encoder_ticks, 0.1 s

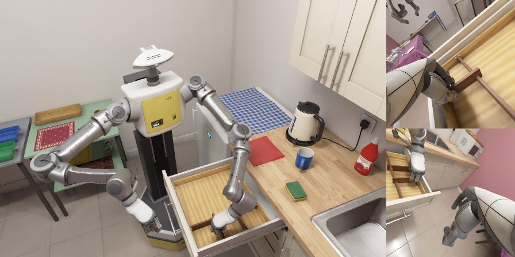R joints 40 79 -47 127 56 -56 42, 594 -314 993, 1 0 -100, 93 37 1, 33, tips 14 17 124, 16 85 125, 7 47 80, -11 43 71. L joints 68 20 -67 57 106 -66 -67, 679 -25 820, -2 1 -100, 28 96 0, 4, tips 16 -37 134, 25 -58 135, 7 -56 135, -11 -46 60. Torso joints 745. Base. Camera 1227 -428 1955, -69 38 -61, 52 85 -6
2508,2944,1511,3492,2688,1410,2529,33,14,17,124,16,85,125,7,47,80,-11,43,71,2824,2270,1289,2700,3249,1298,1283,4,16,-37,134,25,-58,135,7,-56,135,-11,-46,60,745,0,0,2048

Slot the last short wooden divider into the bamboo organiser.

2508,2944,1511,3493,2688,1410,2530,33,14,16,124,16,84,125,7,47,80,-11,43,70,2822,2259,1287,2680,3245,1296,1282,0,16,-50,130,24,-54,134,6,-48,131,-11,-46,60,745,0,0,2048
